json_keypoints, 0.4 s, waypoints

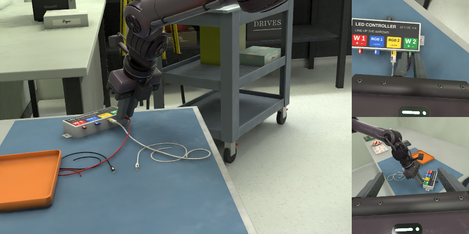R 463 -180 297, 37 89 -26, 92 -40 -4, 110. L 581 -1 37, 33 -38 -87, -75 -66 0, 12. Camera 428 1053 400, 3 -94 -34, -100 -2 -4
{"right": {"points": [418.0, -287.2, 328.0, 403.1, -154.7, 298.9, 522.4, -206.1, 294.1]}, "left": {"points": [542.3, 44.4, 141.2, 569.3, -11.2, 37.1, 593.7, 10.0, 37.1]}}

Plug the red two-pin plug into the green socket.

{"right": {"points": [417.8, -287.1, 328.0, 402.9, -154.6, 298.8, 522.2, -206.0, 294.2]}, "left": {"points": [539.7, 47.5, 140.3, 571.8, -3.8, 36.2, 587.0, 9.7, 36.2]}}
